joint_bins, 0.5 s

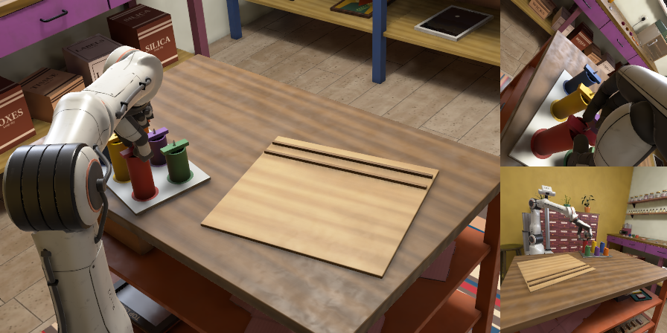R joints -31 -3 108 15 45 -70, 499 348 122, 22 -1 -98, 33 94 7, 11, tips 24 43 154, 25 90 157, 9 62 105, -14 56 92, -30 56 85. Torso joints 351. Base. Camera -312 -599 902, 64 51 -57, 57 -82 -10

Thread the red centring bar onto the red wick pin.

129 125 108 111 152 135 21 128 128 128 128 128 128 128 128 128 129 128 129 128 128 128 128 128 128 128
